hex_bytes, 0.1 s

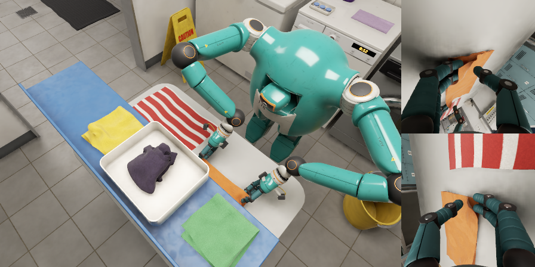R 28 956 509, -54 78 -33, 46 60 66, 18, tips 0 -18 145, 12 17 147, -12 17 146. L 199 958 333, -65 72 -24, -37 -57 -73, 18, tips 0 18 145, 12 -17 147, -12 -17 146. Base. Camera 1809, 2 83 55, 100 -2 0

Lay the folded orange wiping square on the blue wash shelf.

84C7F87F1800800800DC180080080080080080080080080084880F7C980E815807DB1800800800800800800800800800800800800
